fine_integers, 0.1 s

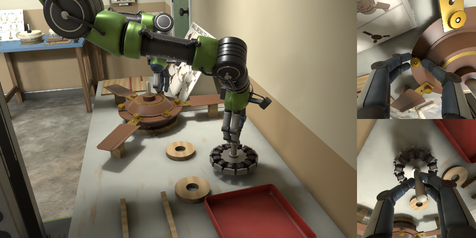R 609 -321 102, -4 -3 -100, -69 -72 5, 3, tips 0 -10 144, 12 11 146, -12 9 147. L 489 106 90, 3 6 -100, -49 -87 -7, 20, tips 0 18 144, 12 -18 146, -12 -20 146. Base. Camera 312 -995 526, 19 87 -45, 97 -23 -4
60893,-32053,10161,28684,-11608,-387,300,0,-1010,14445,1152,1140,14631,-1151,859,14662,48851,10613,8999,-29732,7836,-201,2029,0,1841,14431,1151,-1820,14592,-1152,-1976,14606,0,0,0

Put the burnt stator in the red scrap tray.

60510,-34049,14551,28163,-12854,-435,0,0,1690,12745,1151,-1160,13331,-1152,-1441,13362,48757,10570,9238,-30650,-2945,79,2200,0,1859,14442,1152,-2020,14592,-1151,-1922,14690,6,-1,0
